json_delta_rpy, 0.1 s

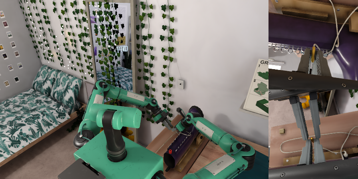R 636 78 924, 0 66 -75, 100 -1 -1, 6. L 636 105 928, -2 -75 -66, 100 -5 3, 16. Base. Camera -308 -469 1903, 63 58 -51, 63 -77 -10

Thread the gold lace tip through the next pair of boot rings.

{"right": {"rotation": {"roll": -0.3, "pitch": 3.4, "yaw": -3.8}, "grip": 0.00}, "left": {"position": {"x": 0.8, "y": 5.9, "z": -5.8}, "rotation": {"roll": -0.3, "pitch": -2.7, "yaw": -2.2}}}
